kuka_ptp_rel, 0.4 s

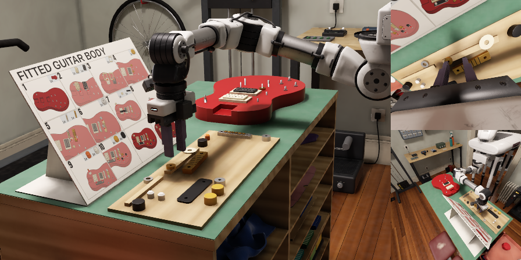R joints -2 107 -89 89 -73 92 102, 607 404 935, 0 -1 -100, -18 -98 1, 32. Torso joints 552. Base. Camera 70 1304 1335, 45 -83 -32, -89 -46 -5

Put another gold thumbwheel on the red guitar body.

PTP_REL {A1 -2.59, A2 -1.11, A3 -1.20, A4 -2.36, A5 -1.14, A6 -0.53, A7 -2.78}
